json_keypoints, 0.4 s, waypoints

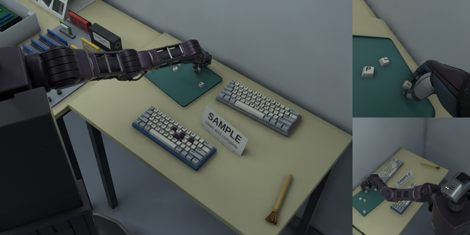R 351 -670 17, 0 1 -100, 71 -70 -1, 11, tips 12 23 104, 13 56 105, 5 36 62, -8 33 55, -18 33 50. Base. Camera -845 -168 1260, 61 -21 -76, -35 -94 -2
{"arm": {"points": [351.5, -670.7, 137.1, 340.1, -659.0, 17.2, 362.1, -680.8, 16.9], "thumb": [12.2, 22.6, 104.2], "index": [13.0, 55.9, 105.2], "middle": [5.2, 36.4, 62.2], "ring": [-8.0, 33.3, 55.3], "little": [-18.3, 32.8, 50.3]}, "base": [0.0, 0.0, 0.000]}

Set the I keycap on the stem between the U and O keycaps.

{"arm": {"points": [351.6, -670.8, 137.1, 344.0, -663.0, 17.2, 358.3, -677.0, 17.0], "thumb": [12.8, 29.9, 103.2], "index": [13.1, 47.7, 104.3], "middle": [5.2, 36.9, 61.9], "ring": [-8.1, 34.3, 54.3], "little": [-17.3, 32.8, 49.3]}, "base": [0.0, -0.2, 0.000]}
